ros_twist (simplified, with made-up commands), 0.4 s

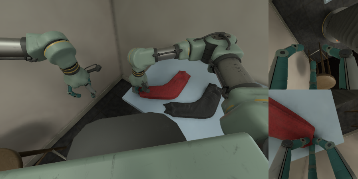R 438 -78 836, 0 0 -100, 19 98 0, 7, tips 0 -20 144, 7 0 147, -7 0 146. L 401 177 931, 0 0 -100, -63 -78 0, 60, tips 0 38 147, 33 -19 147, -33 -19 147. Base. Head -8 56. Camera 95 -9 1364, 55 -8 -83, -14 -99 0

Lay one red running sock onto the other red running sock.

right_twist: {linear: {x: -0.005, y: -0.028, z: 0.065}, angular: {x: 0.21, y: -0.03, z: 0.00}}
right_gripper: {position: 0.012}
right_thumb: {thumb_x: 0.000, thumb_y: 0.005, thumb_z: -0.001}
right_index: {index_x: -0.003, index_y: -0.003, index_z: -0.002}
right_middle: {middle_x: 0.005, middle_y: 0.000, middle_z: -0.002}
left_twist: {linear: {x: 0.001, y: 0.001, z: 0.000}, angular: {x: 0.00, y: 0.00, z: 0.00}}
left_gripper: {position: 0.060}
left_thumb: {thumb_x: 0.000, thumb_y: 0.000, thumb_z: 0.000}
left_index: {index_x: 0.000, index_y: 0.000, index_z: 0.000}
left_middle: {middle_x: 0.000, middle_y: 0.000, middle_z: 0.000}
cmd_vel: {linear: {x: 0.000, y: 0.000}, angular: {z: 0.000}}
head: {pan: 0.00, tilt: 0.00}
